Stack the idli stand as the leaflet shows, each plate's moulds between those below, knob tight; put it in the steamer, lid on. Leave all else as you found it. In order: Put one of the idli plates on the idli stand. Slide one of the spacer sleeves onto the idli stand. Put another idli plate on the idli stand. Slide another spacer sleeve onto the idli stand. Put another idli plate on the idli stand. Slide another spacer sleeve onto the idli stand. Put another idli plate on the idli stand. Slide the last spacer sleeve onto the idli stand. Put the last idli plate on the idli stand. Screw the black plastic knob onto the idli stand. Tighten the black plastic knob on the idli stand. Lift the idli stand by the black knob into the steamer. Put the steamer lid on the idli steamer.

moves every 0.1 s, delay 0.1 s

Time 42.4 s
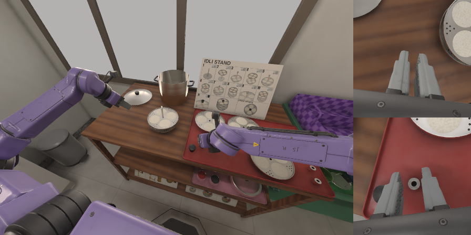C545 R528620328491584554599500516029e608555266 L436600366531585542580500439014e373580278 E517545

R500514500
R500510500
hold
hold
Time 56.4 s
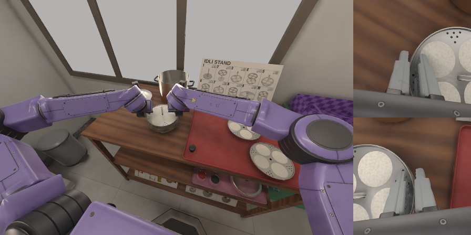C545 R499609367498581558600500504013e567555286 L458609366497581559600500505014e385559295 E517545

hold
hold
L500500500
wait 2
R504489497500500500516 L500497500
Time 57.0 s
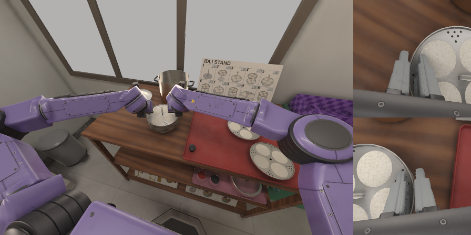C545 R499609367498581558600500504013e567555286 L458609366497581559600500505014e385559295 E517545

R511480494500501500500 L499494499
R529481486500504501500 L499491499
R547491478499507501500 L499489499
R561500472499509501500 L499489500
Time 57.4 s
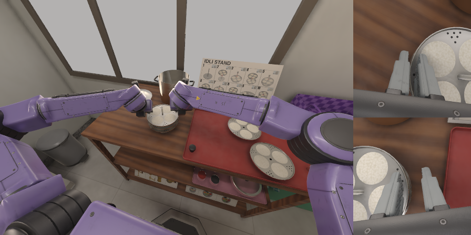C545 R506604364499581559600500501029e575551283 L458607365498581559600500505014e385558294 E517545

R567505469499510500500 L499490500
R568506468499510500500 L497491499
R567507467499510500500 L494491498
R568507467498510500500 L490491497
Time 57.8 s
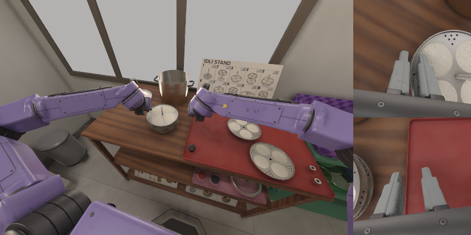C545 R527605354505581558600501490029e593549274 L457604365497581559600500505014e384558293 E517545

R568507467498510500500 L488491496
R568507468498510500500 L486492496
R568506467499510500500 L485492495
R568507467499511499500 L485493496
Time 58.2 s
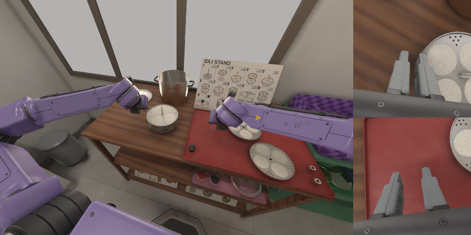C545 R547607345510582556598501481029e605549265 L453601364498581559600500504014e382560291 E517545

R568506467499511499500 L485493495
R568507467498511500500 L485493496
R568507467498510500500 L485493496
R568507467498510500500 L485494496
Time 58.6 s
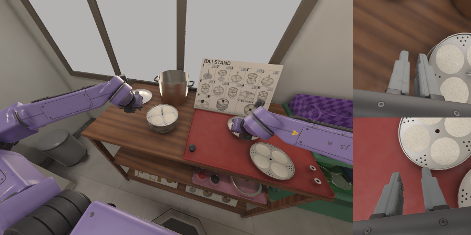C545 R571609334517582554595501469029e621553245 L448599363498581559600500504014e378565287 E517545

R568507467499510500500 L486494495
R568507467499510500500 L486494495
R568507467499511500500 L486494496
R568507467499511499500 L487494497
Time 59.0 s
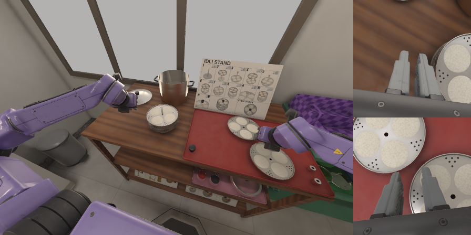C545 R591611325522583552592501460029e627559231 L444597361498581559600500504014e376568284 E517545

R568507467499511499500 L488496497
R568507467498510500500 L489496497
R568507467498510500500 L491497497
R567507467499510500500 L492497498
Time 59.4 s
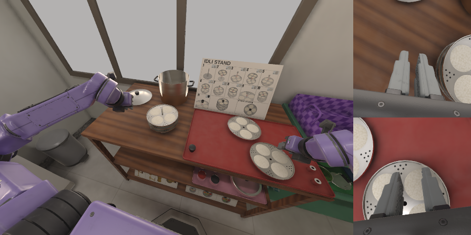C545 R615613313528583548586501449029e631574209 L439595360498581559600500504014e374573282 E517545

R564507468499510499500 L493497498
R554506473499509499500 L493497498
R543505479499507499500 L493497498
R527503487
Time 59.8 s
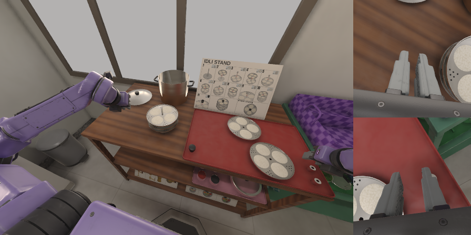C545 R633615304532584544580500441029e628585199 L437594359498581559600500504014e373575281 E517545

hold
R505500497499501500500
hold
hold
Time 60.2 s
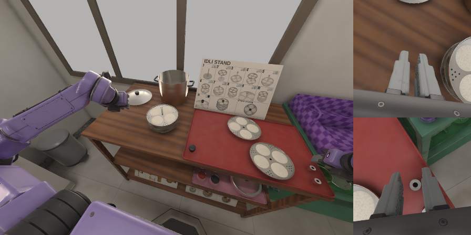C545 R637616302533584543579500439029e628587197 L436594359497581559600500504014e373576280 E517545

R500500500
R500504500
R500512499
R500518499
R500520499
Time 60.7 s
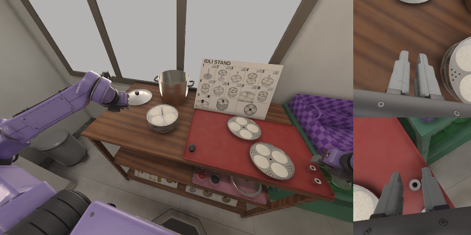C545 R637617302533584543579500439029e628587197 L436594359497581559600500505014e373576280 E517545

R500518499
R499516499
R500512500
hold
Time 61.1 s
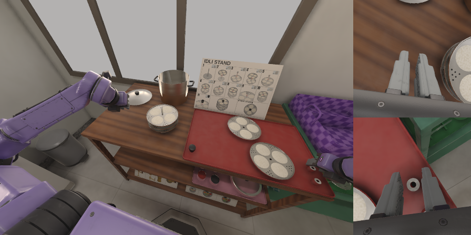C545 R637623302533584543579500439029e627588196 L436594359497581559600500505014e373576280 E517545

R500503500
hold
R500500500500500500470
R500500500
